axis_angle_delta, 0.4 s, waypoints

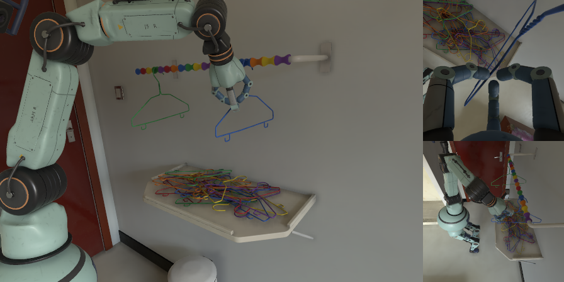R 403 -350 388, 54 13 -83, 10 -99 -9, 13, tips 0 -16 132, 12 7 131, -12 7 131. Base. Camera -210 -760 490, 74 62 -27, 62 -78 -7

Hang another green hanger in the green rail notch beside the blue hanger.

position: -0.4 -0.2 0.7; gripper: 2.2; thumb: 0.0 -0.4 0.0; index: 0.5 0.2 0.2; middle: -0.4 0.2 0.2
base: 0.0 -0.1 0.0
